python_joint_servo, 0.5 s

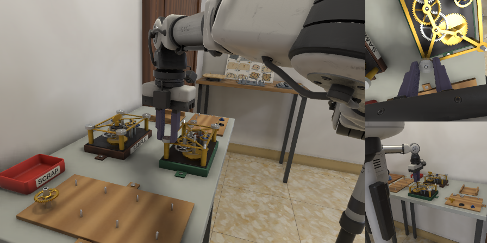R joints -69 110 81 121 69 87 -137, 638 40 83, 0 0 -100, -100 10 0, 23. Torso joints 524. Base. Camera 470 513 294, 25 -91 -33, -96 -29 6
arm.servo_j([-1.212, 1.914, 1.418, 2.106, 1.202, 1.525, -2.387])
arm.gripper.move(0.023)
torso.move(0.524)
base.move(0.000, 0.000, 0.000)

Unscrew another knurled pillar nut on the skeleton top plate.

arm.servo_j([-1.222, 1.961, 1.442, 2.105, 1.174, 1.480, -2.675])
arm.gripper.move(0.038)
